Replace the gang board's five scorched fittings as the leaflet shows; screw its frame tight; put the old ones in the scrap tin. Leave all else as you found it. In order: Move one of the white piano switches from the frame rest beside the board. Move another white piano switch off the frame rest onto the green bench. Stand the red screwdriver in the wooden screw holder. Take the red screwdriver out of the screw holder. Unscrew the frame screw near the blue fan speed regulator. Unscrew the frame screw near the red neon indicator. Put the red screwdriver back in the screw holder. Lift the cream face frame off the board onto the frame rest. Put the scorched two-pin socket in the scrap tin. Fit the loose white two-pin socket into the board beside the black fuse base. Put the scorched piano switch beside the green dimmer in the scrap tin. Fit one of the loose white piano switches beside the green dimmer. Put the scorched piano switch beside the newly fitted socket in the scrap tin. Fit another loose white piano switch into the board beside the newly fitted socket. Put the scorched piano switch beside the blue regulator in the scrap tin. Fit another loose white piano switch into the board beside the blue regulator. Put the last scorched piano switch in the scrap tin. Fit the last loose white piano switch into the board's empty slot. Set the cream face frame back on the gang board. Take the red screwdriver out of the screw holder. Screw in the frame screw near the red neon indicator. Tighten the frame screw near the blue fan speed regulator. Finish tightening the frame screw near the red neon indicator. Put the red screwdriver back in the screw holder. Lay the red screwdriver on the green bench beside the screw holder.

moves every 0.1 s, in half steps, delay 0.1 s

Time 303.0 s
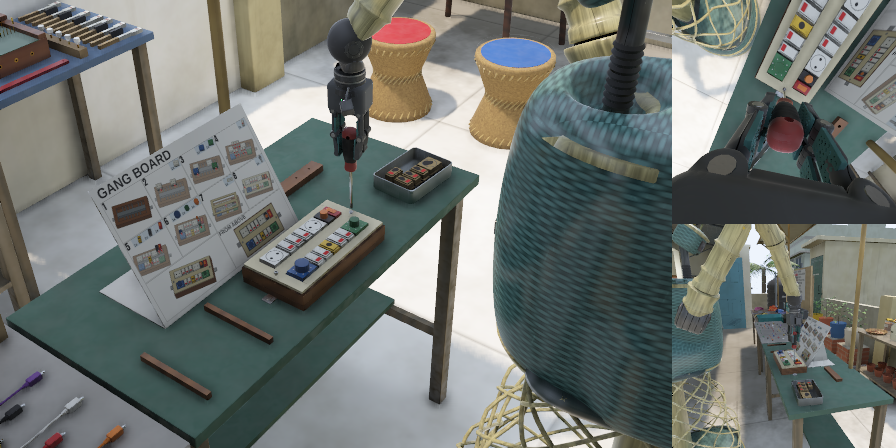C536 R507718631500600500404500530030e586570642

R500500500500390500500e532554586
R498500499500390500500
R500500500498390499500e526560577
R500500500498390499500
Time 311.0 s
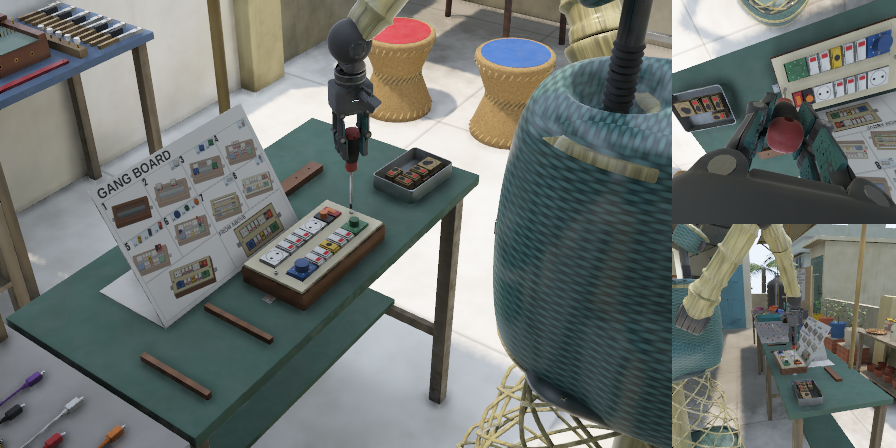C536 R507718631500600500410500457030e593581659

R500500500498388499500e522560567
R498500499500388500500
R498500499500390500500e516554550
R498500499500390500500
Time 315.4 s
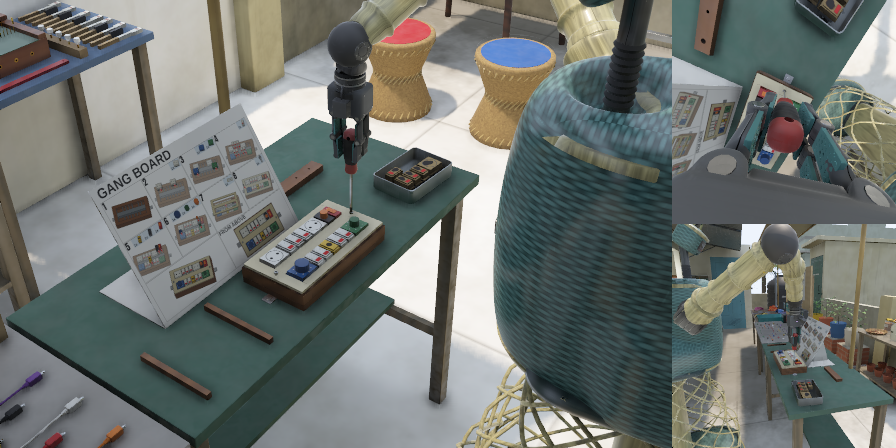C536 R507720631500600499583500444030e600610686

R500506500502608501500e491464471
R500506500502608501500
R500506500502610501500e485454462
R500506500503612500500
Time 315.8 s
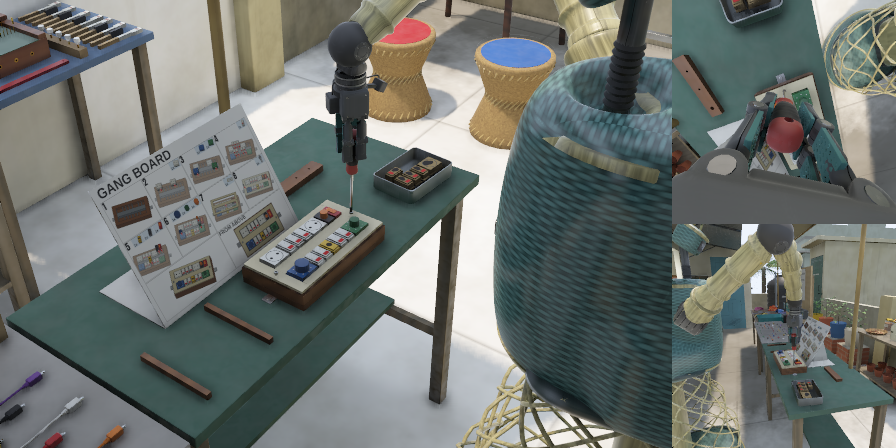C536 R508720631500600499517499401030e599602680

R500506500503612500500e480448452
R500506500503612500500
R500506500503614500500e475446441
R498506499503614500500
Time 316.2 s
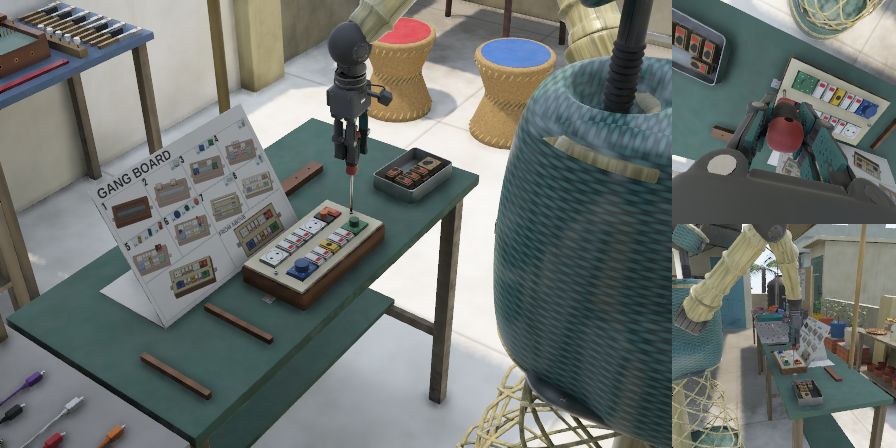C536 R508720631500600499439499421030e596591671

R498506499503612500500e467442425
R499506502503612500500
R499506502503614500500e463444413
R500506500504614498500
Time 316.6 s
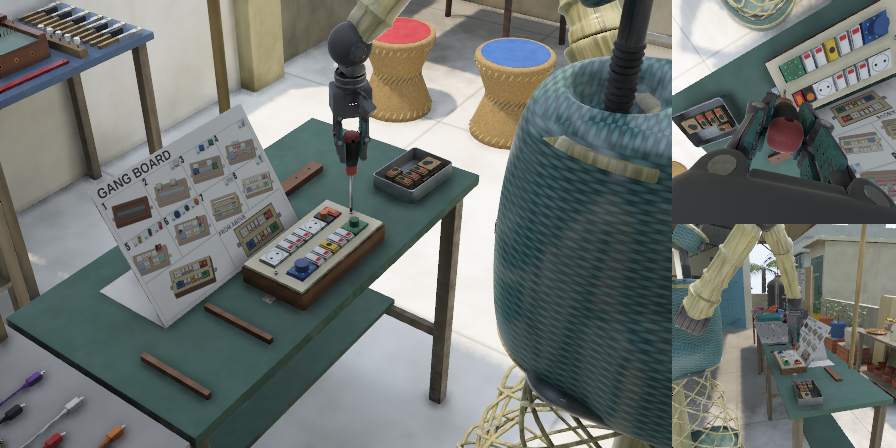C536 R507720631500600498400500492030e591580657

R500506500504612498500e454450402
R500506500504612498500
R500506500504614498500e451462399
R502506501502610497500
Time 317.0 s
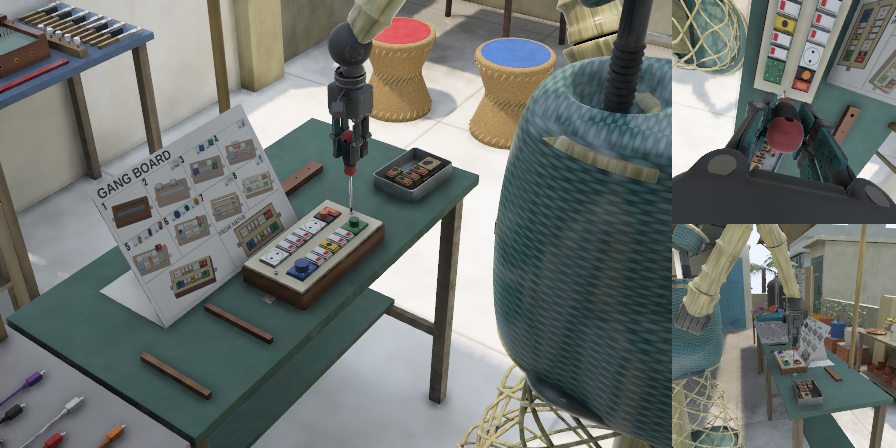C536 R507720631499600498428500569030e584569639

R502506501502598497500
R500506500503588495500
R500506500503562495500
R501506498504528498500
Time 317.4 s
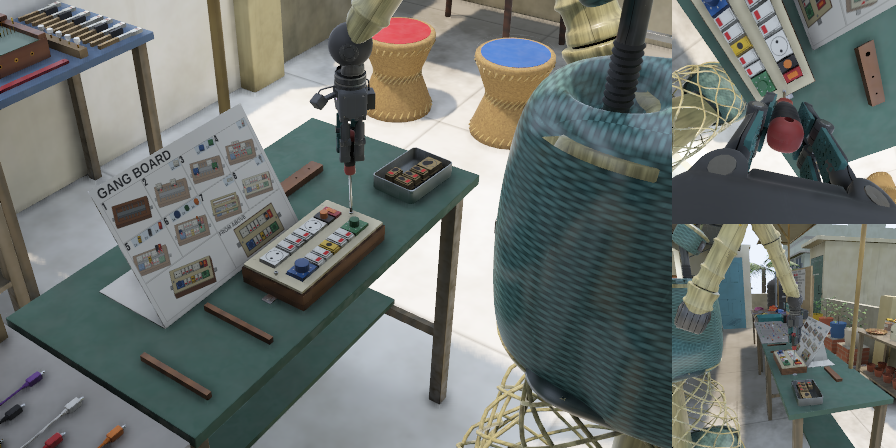C536 R507720631499600499493501600030e576564622

hold
R503506502501502498500
R500506503
R500494500502498497500e495496477
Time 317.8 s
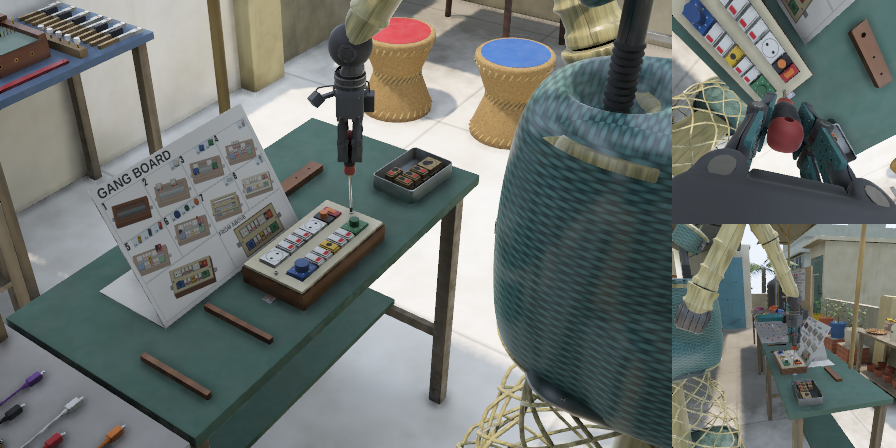C536 R507720631499600499505501600030e575563618

R500474497502492497500e506486460
R497462490501474498500e510482458
R492468484500448500500e506486467
R485482480500424500500e507496497
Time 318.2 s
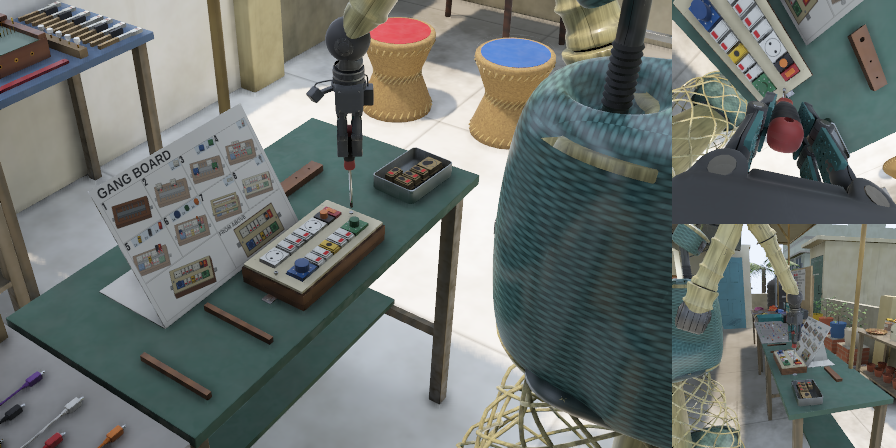C536 R507716630500600500496500600030e576561612

R480492476500408500500e514506539
R480494473500398500500e517514566
R481496472499392502500
R479496471497392500500
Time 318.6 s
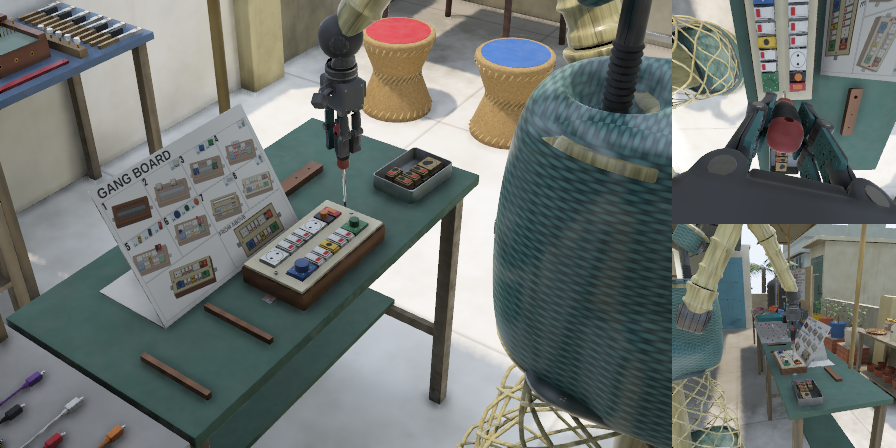C536 R503713625500600501436500576030e578562617

R477496469497392500500e511532581
R477496469500392500500e507538583
R479496471500392500500
R479496471497392500500
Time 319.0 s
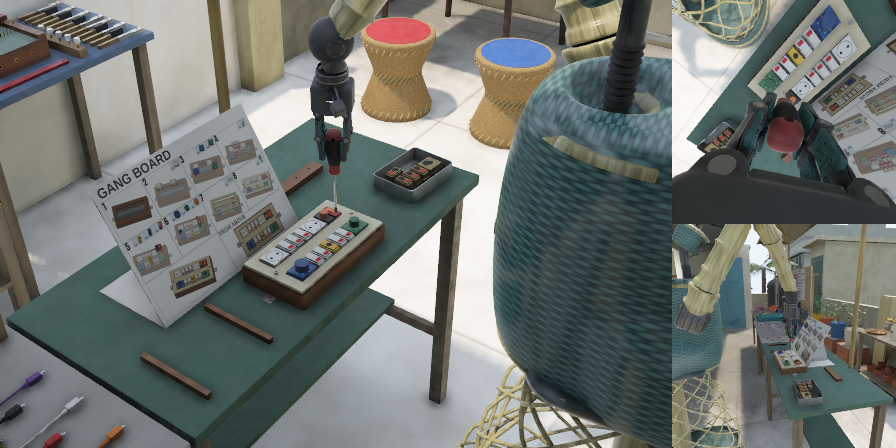C536 R498712619500600501400500505030e580568634

R479498471497392500500e496550575
R479498471500392500500e491554572
R479496471500392500500e487554564
R477496469498394499500e482554556
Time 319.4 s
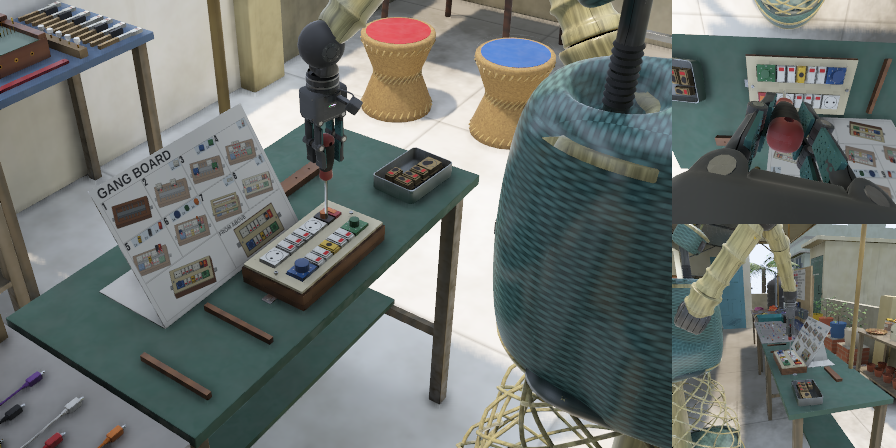C536 R494712612500600500428501430030e579578649

R477496469497392500500e481554551
R479498471499392502500e481552545
R479496471499392502500e477552540
R479496471500392500500e474550533
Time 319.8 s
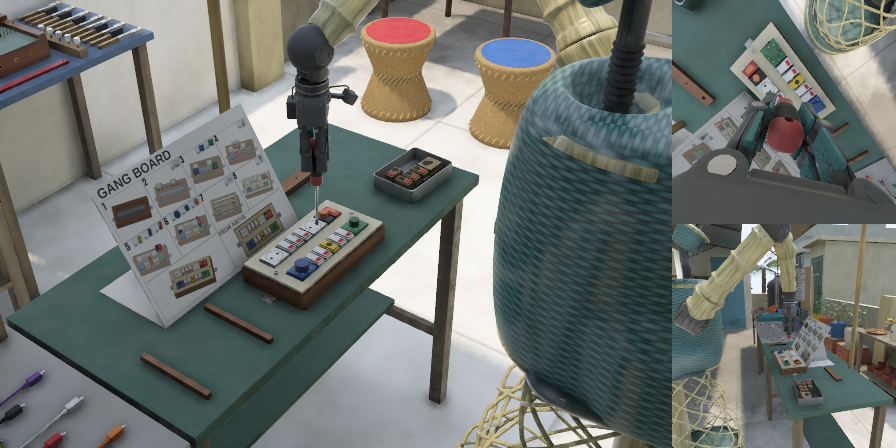C536 R489711606500600500502500400030e575590660

R479496471500392500500e473550528
R480498469500392500500e471548524
R480498469500392500500e471546521
R479496471498392499500e468546517
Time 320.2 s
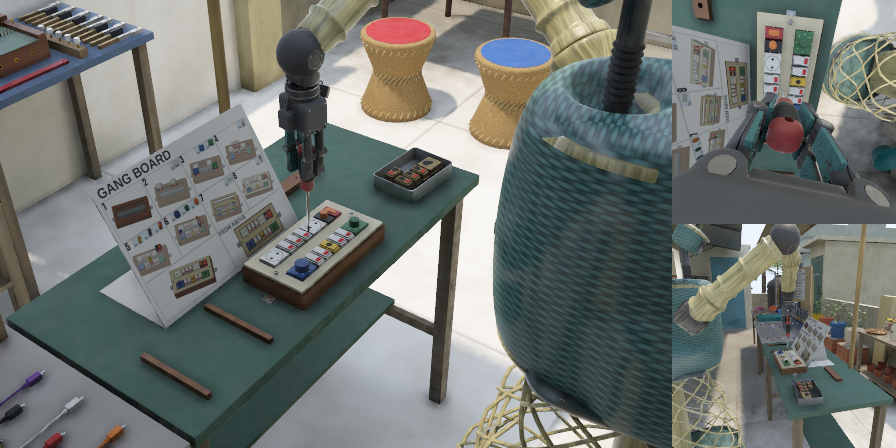C536 R484710599500600500574500433030e569600667

R477496469498392499500e468544514
R477498469500392500500e469542510
R479498471499390502500e468542507
R480496469500390500500e468542507
